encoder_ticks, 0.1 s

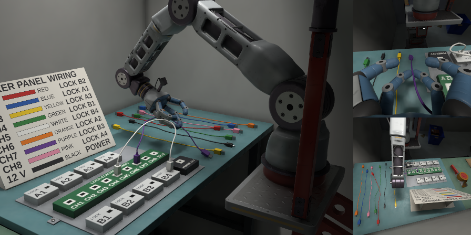R joints 10 54 84 -7 102 -95, 710 -109 100, -86 3 -50, 4 100 -1, 47, tips 18 -31 131, 18 32 130, -18 7 146, -18 -7 145. Torso joints 391. Base. Camera 50 986 533, 50 -81 -31, -85 -53 1
2167,2662,3000,1966,3207,966,47,18,-31,131,18,32,130,-18,7,146,-18,-7,145,391,0,0,2048

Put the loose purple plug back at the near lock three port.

2157,2712,2927,1976,3231,970,47,18,-31,131,18,32,130,-18,6,145,-18,-6,145,391,0,0,2048
